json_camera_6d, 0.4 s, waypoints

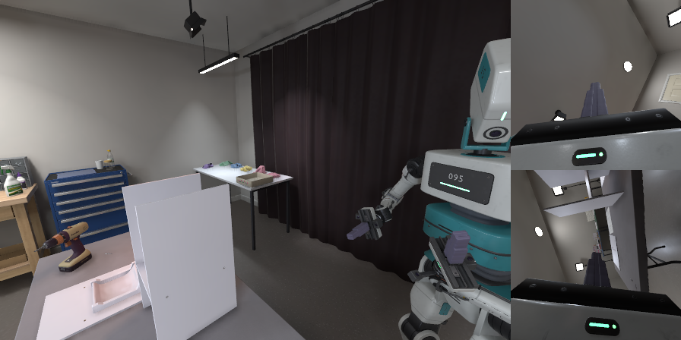R 381 261 842, -81 22 -54, 29 96 -4, 0. L 456 150 473, -41 -67 -62, -11 71 -70, 0. Base. Camera 703, -3 -98 -22
{"right": {"position": [0.381, 0.261, 0.842], "rotation": [-0.512, 0.186, 0.839, 0.289, 0.957, -0.036], "gripper": 0.000}, "left": {"position": [0.456, 0.150, 0.473], "rotation": [-0.903, 0.221, 0.368, -0.109, 0.710, -0.695], "gripper": 0.000}, "base": [0.000, 0.000, 0.000]}

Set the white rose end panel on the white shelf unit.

{"right": {"position": [0.378, 0.262, 0.841], "rotation": [-0.512, 0.187, 0.839, 0.291, 0.956, -0.036], "gripper": 0.000}, "left": {"position": [0.454, 0.151, 0.473], "rotation": [-0.904, 0.220, 0.366, -0.107, 0.712, -0.694], "gripper": 0.000}, "base": [0.068, 0.003, 0.077]}
